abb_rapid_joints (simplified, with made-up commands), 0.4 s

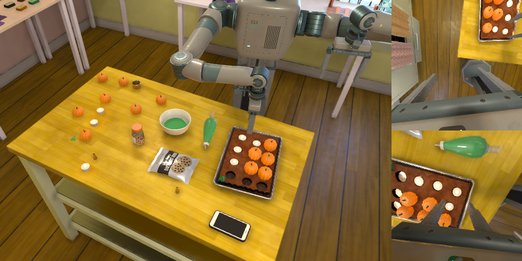R joints 82 17 -82 101 -97 97 -7, 567 -4 104, 1 0 -100, -100 0 -1, 71. L joints 115 63 -84 125 117 -106 67, 429 325 323, 0 0 -100, 0 -100 0, 128. Torso joints 778. Base. Camera 1614 -67 1075, -70 -13 -71, -19 98 2
T_ROB_R: MoveAbsJ [82.1,17.0,-81.6,100.9,-97.0,96.9,-6.9], v10, fine, tool0;
T_ROB_R: g_MoveTo 70.8;
T_ROB_L: MoveAbsJ [115.4,62.9,-84.1,125.3,116.7,-105.8,66.7], v10, fine, tool0;
T_ROB_L: g_MoveTo 128.0;
Set_torso [778.2];
Set_base [0.0,0.0,0.0];

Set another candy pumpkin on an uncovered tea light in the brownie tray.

T_ROB_R: MoveAbsJ [81.4,32.2,-79.9,116.2,-94.3,98.1,-6.7], v300, fine, tool0;
T_ROB_L: MoveAbsJ [115.4,63.0,-84.1,125.3,116.6,-105.9,66.7], v10, fine, tool0;
Set_base [-0.1,0.0,0.0];
